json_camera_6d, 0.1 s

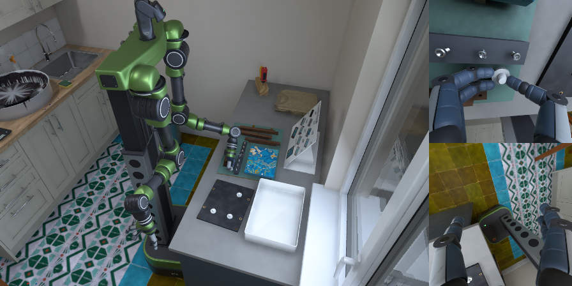R -328 432 1397, -31 67 67, -85 -52 13, 126, tips 0 -75 146, 12 74 147, -12 74 147. L 99 161 1932, -1 83 55, -27 53 -81, 16, tips 0 17 129, 12 -18 131, -12 -15 131. Base. Camera 1443, -3 -74 -67
{"right": {"position": [-0.328, 0.432, 1.397], "rotation": [-0.430, 0.527, -0.733, -0.847, -0.517, 0.125], "gripper": 0.126, "thumb": [0.000, -0.075, 0.146], "index": [0.012, 0.074, 0.147], "middle": [-0.012, 0.074, 0.147]}, "left": {"position": [0.099, 0.161, 1.932], "rotation": [0.964, 0.152, -0.219, -0.266, 0.529, -0.805], "gripper": 0.016, "thumb": [0.000, 0.017, 0.129], "index": [0.012, -0.018, 0.131], "middle": [-0.012, -0.015, 0.131]}, "base": [0.000, 0.000, 0.000]}

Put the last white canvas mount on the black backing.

{"right": {"position": [-0.328, 0.432, 1.397], "rotation": [-0.430, 0.528, -0.733, -0.847, -0.516, 0.125], "gripper": 0.126, "thumb": [0.000, -0.075, 0.146], "index": [0.012, 0.074, 0.147], "middle": [-0.012, 0.074, 0.147]}, "left": {"position": [0.099, 0.151, 1.924], "rotation": [0.964, 0.153, -0.218, -0.266, 0.529, -0.806], "gripper": 0.001, "thumb": [0.000, 0.010, 0.126], "index": [0.012, -0.011, 0.127], "middle": [-0.012, -0.009, 0.127]}, "base": [0.000, 0.000, 0.000]}
